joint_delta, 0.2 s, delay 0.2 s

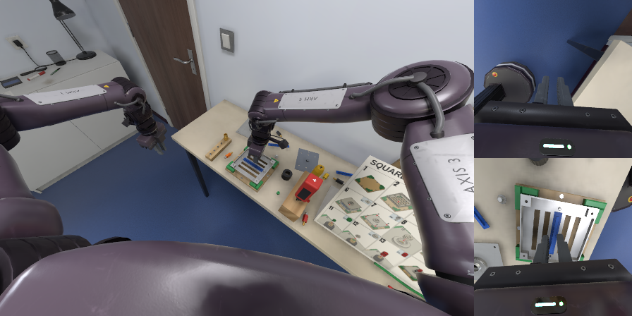R joints 103 1 -127 74 -58 22 90, 535 -8 77, 0 0 -100, -97 26 0, 14. L joints 103 59 -123 82 -69 10 13, 510 415 82, 0 0 -100, 99 -17 0, 14. Torso joints 784. Base. Camera 129 15 635, 58 9 -81, 16 -99 0

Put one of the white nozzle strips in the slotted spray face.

R575555500580495527337499 L501500500500499500500500 B500500500
